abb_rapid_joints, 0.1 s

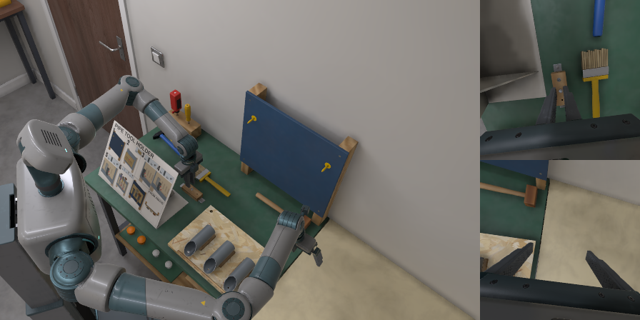R joints 87 35 -89 80 -107 75 15, 795 -252 1080, 34 -1 -94, 49 -85 19, 128. L joints 72 53 -98 113 -110 74 3, 515 293 895, 0 0 -100, 86 51 0, 16. Torso joints 838. Base. Camera 287 -787 2423, 25 58 -78, 94 -33 6
T_ROB_R: MoveAbsJ [86.9,35.5,-88.9,79.7,-107.3,75.1,15.0], vmax, fine, tool0;
T_ROB_R: g_MoveTo 128.0;
T_ROB_L: MoveAbsJ [71.6,53.4,-97.9,112.8,-109.9,73.5,3.4], vmax, fine, tool0;
T_ROB_L: g_MoveTo 16.4;
Set_torso [837.7];
Set_base [0.0,0.0,0.0];

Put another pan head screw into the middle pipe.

T_ROB_L: MoveAbsJ [71.2,52.3,-98.1,111.9,-110.3,73.7,3.9], vmax, fine, tool0;
T_ROB_L: g_MoveTo 22.4;
